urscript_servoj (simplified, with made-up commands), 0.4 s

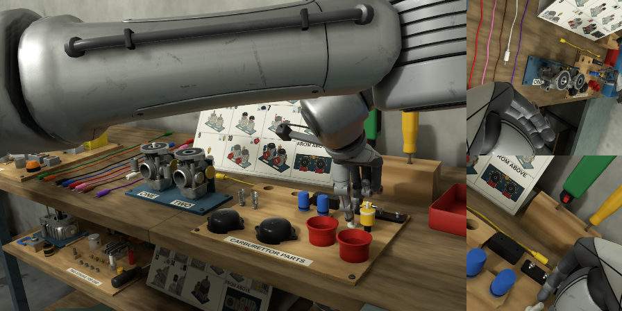R joints 69 76 -77 97 -117 47 -129, 655 -335 861, 0 0 -100, 100 -1 0, 5, tips 16 35 134, 17 65 136, 7 47 80, -11 43 71. L joints 52 65 -42 52 -38 113 -129, 576 360 1089, -58 -80 18, -27 39 88, 22, tips 15 -31 134, 25 -69 136, 6 -70 135, -11 -70 131. Torso joints 660. Base. Camera -33 -636 1204, 74 60 -30, 61 -79 -8
right: servoj([1.1969, 1.3205, -1.3511, 1.6978, -2.0361, 0.8267, -2.2572])
right: rq_move(243)
right: set_thumb([0.016, 0.035, 0.134])
right: set_index([0.017, 0.065, 0.136])
right: set_middle([0.007, 0.047, 0.080])
right: set_ring([-0.011, 0.043, 0.071])
left: servoj([0.9111, 1.1259, -0.7323, 0.9083, -0.6640, 1.9635, -2.2461])
left: rq_move(201)
left: set_thumb([0.015, -0.031, 0.134])
left: set_index([0.025, -0.069, 0.136])
left: set_middle([0.006, -0.070, 0.135])
left: set_ring([-0.011, -0.070, 0.131])
set_torso([0.660])
set_base([0.000, 0.000, 0.0000])

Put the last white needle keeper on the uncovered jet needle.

right: rq_move(255)
right: set_thumb([0.017, 0.040, 0.134])
right: set_index([0.018, 0.058, 0.136])
right: set_middle([0.006, 0.047, 0.080])
left: set_thumb([0.015, -0.032, 0.135])
set_base([0.000, 0.000, 0.0002])
